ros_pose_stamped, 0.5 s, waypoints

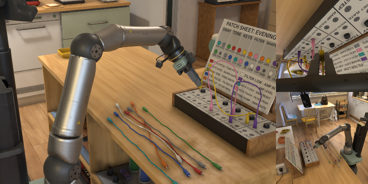R 616 65 160, 47 -43 -77, 71 70 4, 11. Base. Camera -234 -982 677, 45 80 -39, 87 -49 0
pose: {position: {x: 0.6164, y: 0.0649, z: 0.1596}, orientation: {x: 0.371, y: 0.865, z: -0.114, w: 0.319}}
gripper: {position: 0.0106}
base: {forward: 0.0000, left: 0.0000, turn_left: 0.000}

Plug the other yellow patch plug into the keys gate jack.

pose: {position: {x: 0.6667, y: 0.0206, z: 0.1036}, orientation: {x: 0.338, y: 0.862, z: -0.139, w: 0.352}}
gripper: {position: 0.0000}
